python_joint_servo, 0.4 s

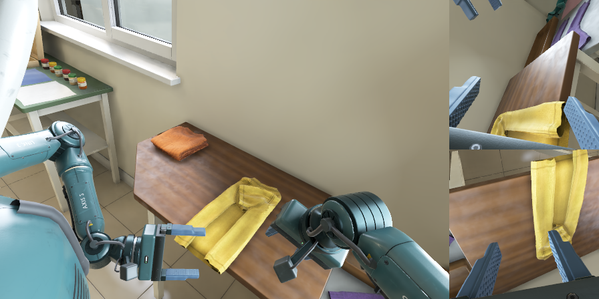R joints 125 65 -118 122 -78 58 49, 439 -201 207, 31 35 -88, -14 94 32, 56. L joints 69 31 -121 129 -46 -63 37, 362 -47 99, 68 -73 -9, -30 -17 -94, 99. Torso joints 355. Base. Camera 97 -248 614, 70 44 -56, 60 -79 12
right.servo_j([2.175, 1.127, -2.056, 2.122, -1.369, 1.017, 0.856])
right.gripper.move(0.056)
left.servo_j([1.202, 0.542, -2.110, 2.248, -0.802, -1.095, 0.647])
left.gripper.move(0.099)
torso.move(0.355)
base.move(0.000, 0.000, 0.000)

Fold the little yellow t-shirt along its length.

right.servo_j([2.177, 1.127, -2.055, 2.120, -1.366, 1.019, 0.855])
left.servo_j([1.149, 0.577, -2.167, 2.278, -0.702, -1.431, 0.497])
torso.move(0.353)
